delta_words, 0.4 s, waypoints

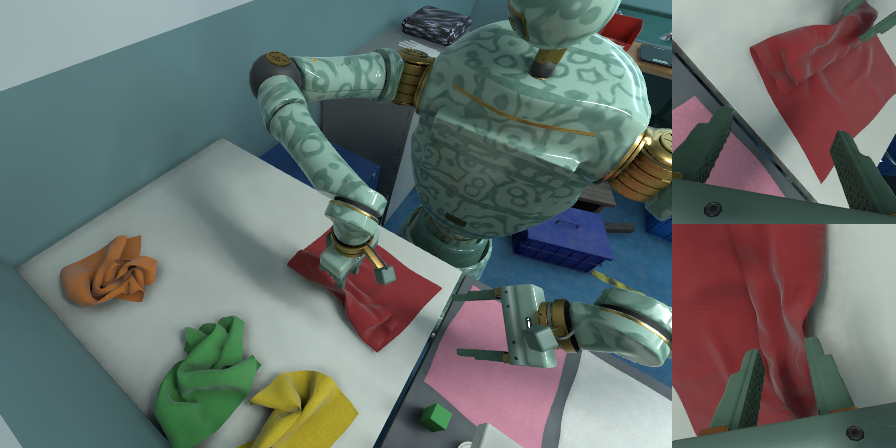R 43 546 287, 0 100 0, -65 0 -76, 33. L 236 505 177, -65 72 25, 3 -30 95, 77. Base. Camera 1405, 3 79 61, 100 -4 0

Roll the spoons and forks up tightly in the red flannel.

R left 12 up 16 away 20 cw 12 open 4 L right 5 up 1 away 14 tipnear 2 ccw 13 tipright 10 close 11 B500500500
